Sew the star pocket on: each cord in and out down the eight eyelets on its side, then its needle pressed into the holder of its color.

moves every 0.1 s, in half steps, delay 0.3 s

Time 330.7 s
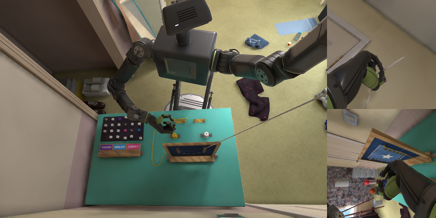C565 R483726335597493523523547415006t517532606i518562608m507543574r490540566l478539559e391744406 L551529280428468439438568538000t518463606i520449607m507455563r490457556l478458550e569634341

R506500499489498505500 L496516502503502495500
R511500498478496507500 L492538501507504490500
R517500497471496509500 L487560498512506487500
R519502494469496512500 L481578496514510483500
R521502495466496513500 L478590497514510480500
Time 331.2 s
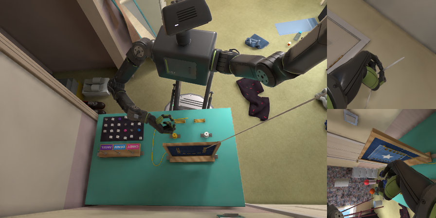C565 R484726335597496524524542412006t517532606i518562608m507543574r490540566l478539559e392745405 L550532281426471439440569540000t518463606i520449607m507455563r490457556l478458550e572638338

R518502496465496512500 L476594495512512479500
R518500496465494512500 L475596497512512479500e546562484
R518500496467494511500 L477596498511512478500
R518500496467494511500 L477596498508514479500
R518502496466496513500 L475596497507514480500t502491497
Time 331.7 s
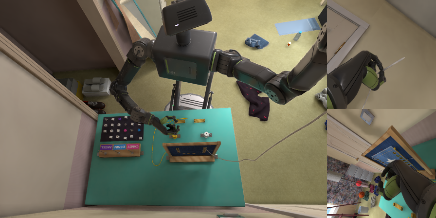C565 R489728334596512527524519405006t517532606i518562608m507543574r490540566l478539559e395747402 L545554278419489443453571552000t518463606i520449607m507455563r490457556l478458550e581652331

R519502494466496513500 L476596495507514480500
R519500494466494510500 L476596495505514479500e538558505
R517500493466494510500 L478596497503516482500
R518502496467494511500 L478596499503516482500
R518502496467494511500 L478596499500516483500
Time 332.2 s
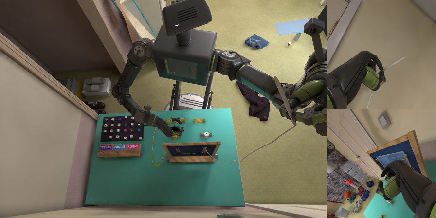C565 R494729331591533524529489405006t517532606i518562608m507543574r490540566l478539559e399748397 L538585277412511454476574563000t518463606i520448608m507455563r490457556l478458550e594672329

R519502494465494512500 L478598497498516482500
R517502493465494512500 L478600497497518483500
R517502493467494511500 L477598498497518483500e526550519
R519502494467494511500e508502489 L480598498496518485500e520546520
R517502493467494511500e514498483 L480598498494520484500e514548515
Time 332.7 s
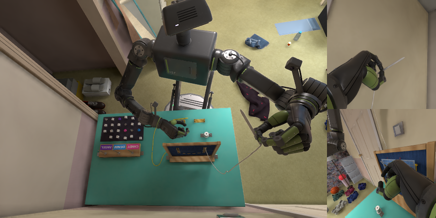C565 R499731329586548517537465414006t517532606i518562608m507543574r490540566l478539559e402748393 L533611276409524465495575566000t518463606i520448608m507455563r490457556l478458550e601685332

R517502493467494511500 L480598498493520485500
R519502491467492511500 L480598498493520485500
R519502491466492513500 L478600499493522485500
R519502491465494512500 L478600499490522486500
R517504493466494510500 L480600498489522487500
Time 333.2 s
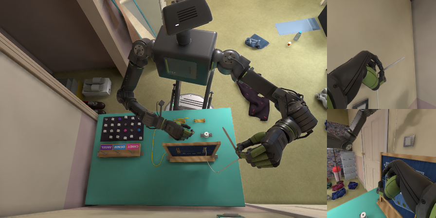C565 R504733325580560505546445430006t517532606i518562608m507543574r490540566l478539559e406748389 L528639275409536480517577562000t518463606i520448608m507455563r490457556l478458550e606699337

R517502493467492511500 L481600499489522487500e481550499
R519502491467492511500 L481602499489522487500
R519504491467492511500 L480602500488522489500
R519504491467492511500 L480600500488524489500
R517504490467494511500 L481600499487524488500
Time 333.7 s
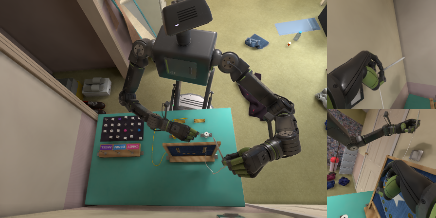C565 R509734322573568490557432454006t517532607i518562608m507543574r490540566l478539559e410748385 L523668274411545495537578550000t518463606i520448608m507455563r490457556l478458550e603714337

R516502492471494509500 L483600500485526490500
R511502495477496508500 L482602502485526490500e465528490
R504500498488498503500 L482602502485526490500e465522490
L482600502484526491500e460520487
L482600502484526491500e456516483
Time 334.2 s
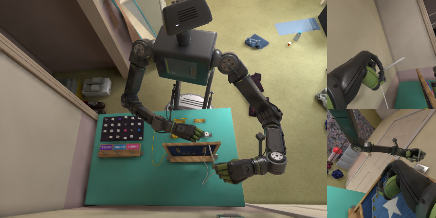C565 R514736318567570474567428479006t517532606i518562608m507543574r490540566l478539559e414747381 L518696274416554509554579530000t518463606i520448608m507455563r490457556l478458550e593727336

R498496503500500500500 L482600502484526491500e453510479
L484594501485526494500e452504478
R500498503 L486582502485524494500e455498477
L489562502489518495500
L490540503493512495500
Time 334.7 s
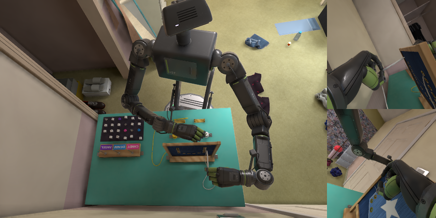C565 R515736317566569471568428484006t517532606i518562608m507543574r490540566l478539559e414747380 L514725275424562520564577504000t518463606i520448608m507455563r490457556l478458550e583732332

L495520504495506497500
hold
hold
hold
hold
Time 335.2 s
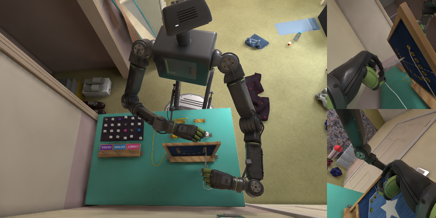C565 R515736317566569471568428484006t517532606i518562608m507543574r490540566l478539559e414747380 L512741275430567526566574488000t518463606i520448608m507455563r490457556l478458550e574732328

hold
hold
hold
hold
hold
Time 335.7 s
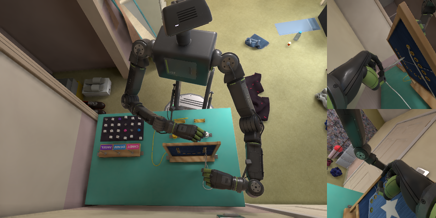C565 R515736317566569471568428484006t517532606i518562608m507543574r490540566l478539559e414747380 L512741275430567525566574488000t518463606i520448608m507455563r490457556l478458550e574732328

hold
hold
hold
hold
hold
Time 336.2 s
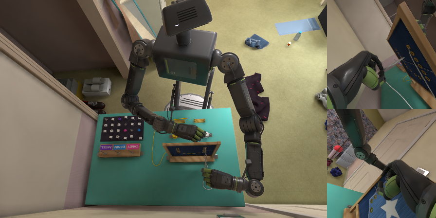C565 R515736317566569471568428484006t517532606i518562608m507543574r490540566l478539559e414747380 L512741275430567525566574488000t518463606i520448608m507455563r490457556l478458550e574732328

hold
L497496515494496501500t503492496
L496496527492492501500
L498496530492494501500
L499494529493496503500
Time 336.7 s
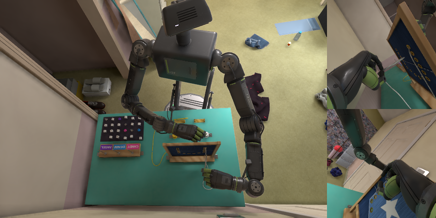C565 R515736317566569471568428484006t517532606i518562608m507543574r490540566l478539559e414747380 L512741275430567525566574487000t518463606i520448608m507455563r490457556l478458550e574732328

L500496524
L500498520
L499498522500502500500
L497498525498508499500
L496496534497516498500
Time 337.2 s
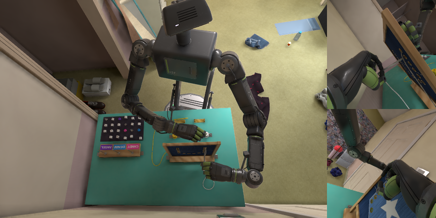C565 R515736317566569471568428484006t517532606i518562608m507543574r490540566l478539559e414747380 L512741281428567518566574486000t518463606i520448608m507455563r490457556l478458550e581737336

L495496541496520499500
L500498542497518500500
L504498540498512499500e515500510
L506498536
L508498533
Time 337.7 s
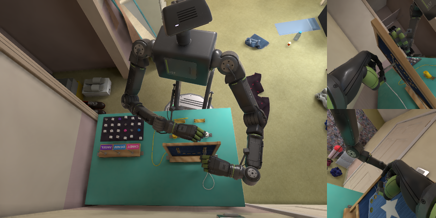C565 R515736317566569471568428484006t517532606i518562608m507543574r490540566l478539559e414747380 L511741290431568524564573477000t518463606i520448608m507455563r490457556l478458550e583739337

L505498521
hold
hold
hold
hold
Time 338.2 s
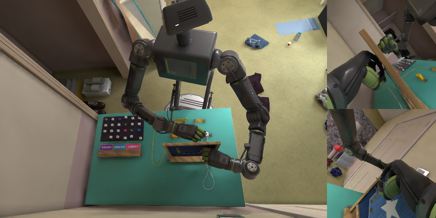C565 R515736317566569471568428484006t517532606i518562608m507543574r490540566l478539559e414747380 L513741297432568527563573474000t518463606i520448608m507455563r490457556l478458550e587740342

hold
hold
hold
hold
hold
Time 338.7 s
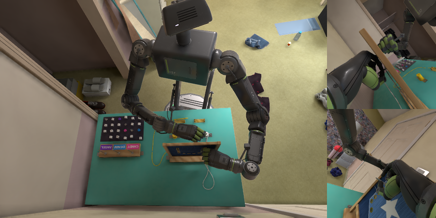C565 R515736317566569471568428484006t517532606i518562608m507543574r490540566l478539559e414747380 L513741297432568527563573474000t518463606i520448608m507455563r490457556l478458550e587740341

hold
hold
R506500499493506503500
R513502495488512503500
R520502492485516504500
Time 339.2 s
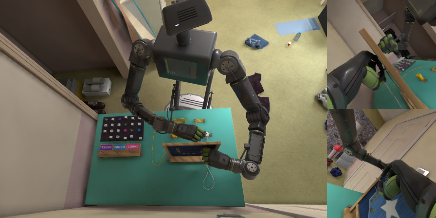C565 R515736317566569471568428484006t517532606i518562608m507543574r490540566l478539559e414747380 L513741297432568527563573475000t518463606i520448608m507455563r490457556l478458550e587740341

R523504489485516504500
R521506491488512503500
R516508492492508501500
R512508494
R509510494499502502500
